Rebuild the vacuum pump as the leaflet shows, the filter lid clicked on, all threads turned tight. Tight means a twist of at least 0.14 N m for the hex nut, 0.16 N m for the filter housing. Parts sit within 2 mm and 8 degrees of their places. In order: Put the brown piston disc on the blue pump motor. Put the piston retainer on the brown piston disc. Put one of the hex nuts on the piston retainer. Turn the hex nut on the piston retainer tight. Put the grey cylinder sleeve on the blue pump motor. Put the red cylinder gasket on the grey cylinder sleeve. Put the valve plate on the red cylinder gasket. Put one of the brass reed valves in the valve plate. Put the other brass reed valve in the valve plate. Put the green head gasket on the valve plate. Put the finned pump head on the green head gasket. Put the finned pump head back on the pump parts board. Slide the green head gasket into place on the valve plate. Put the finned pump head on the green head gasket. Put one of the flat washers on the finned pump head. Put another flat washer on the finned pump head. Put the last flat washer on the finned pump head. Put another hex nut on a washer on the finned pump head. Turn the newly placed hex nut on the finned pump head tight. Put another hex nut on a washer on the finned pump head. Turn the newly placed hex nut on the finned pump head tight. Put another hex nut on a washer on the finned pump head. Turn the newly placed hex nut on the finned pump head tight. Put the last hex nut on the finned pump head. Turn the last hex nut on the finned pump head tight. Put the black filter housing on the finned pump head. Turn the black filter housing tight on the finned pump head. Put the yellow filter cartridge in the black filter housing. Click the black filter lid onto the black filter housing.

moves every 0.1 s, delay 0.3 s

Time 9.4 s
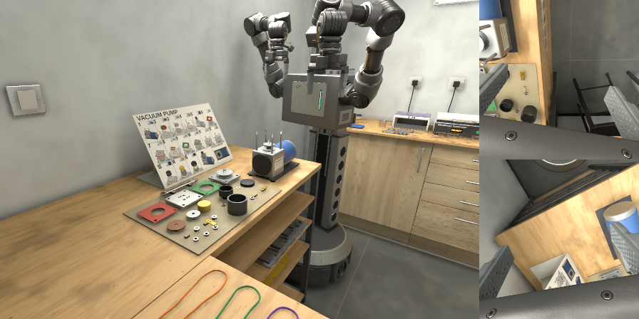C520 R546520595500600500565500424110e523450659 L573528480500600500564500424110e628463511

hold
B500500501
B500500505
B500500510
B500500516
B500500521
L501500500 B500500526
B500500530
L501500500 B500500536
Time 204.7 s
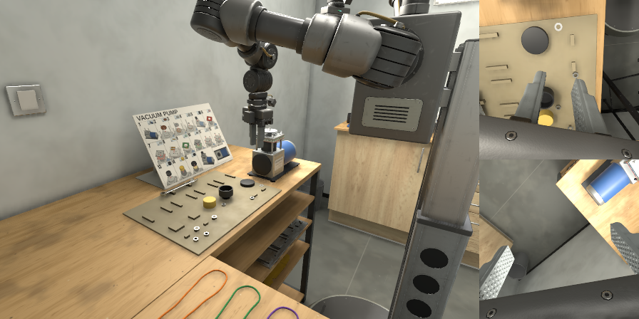C520 R595483544499600500409499459110e659422552 L513573467500600500560500420031e484477419

L465530448499491501500e490520444
L465530448499490501500e494519444
L465531448500490501500e498518444
L466531450500491500500
L469531454500492500500
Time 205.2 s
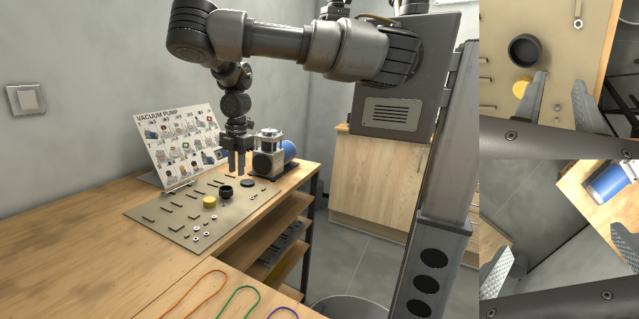C520 R595483544499600500409499459110e659422552 L495588441500600500572500431031e478488391

L477530466500494500500
L487527479500496501500
L495517492e501514493
Le501509498
L500500501
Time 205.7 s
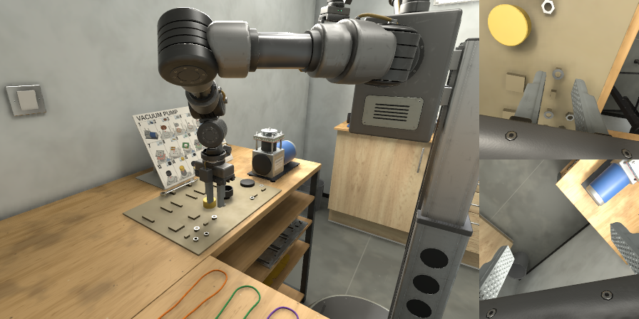C520 R595483544500600500409500459110e659422552 L482603422500600500580500440031e479498372

L500499500500500500500
hold
L500503500
L500508502
L501512502
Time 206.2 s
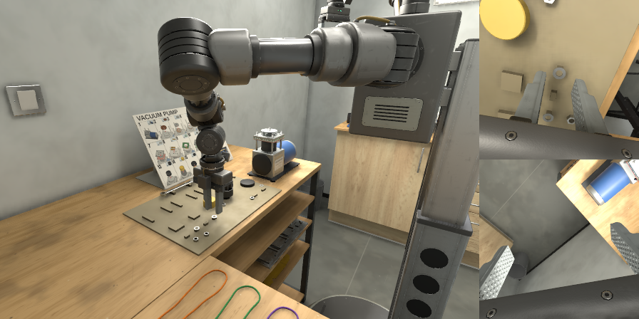C520 R595483544499600500409499459110e659422552 L482605421500600500581500441031e479500371

L501513501
L500510500
L500506500
L500502500500500500482
hold
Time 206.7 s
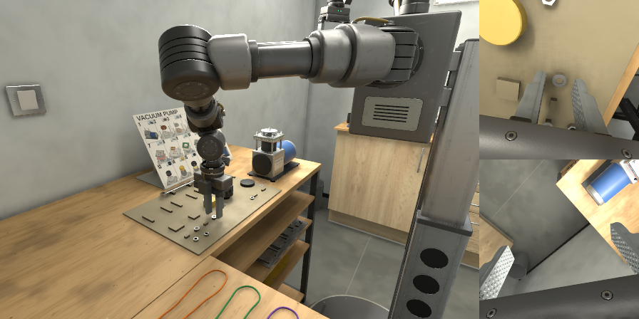C520 R595483544499600500409499459110e659422552 L482609422500600500581500441031e479503372

hold
hold
hold
L500500500
hold
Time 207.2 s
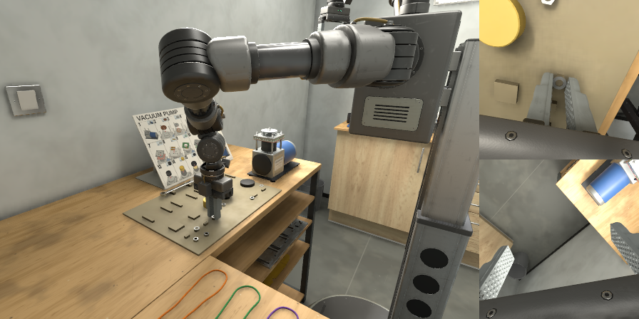C520 R595483544499600500409499459110e659422552 L482610422500600500581500441015e479504373

hold
L503489505500499500500
L506478512500498500500
L513469528500495500500
L520467542500493500500
L524466552500492500500e496480549
L525466555500491500500e499478555
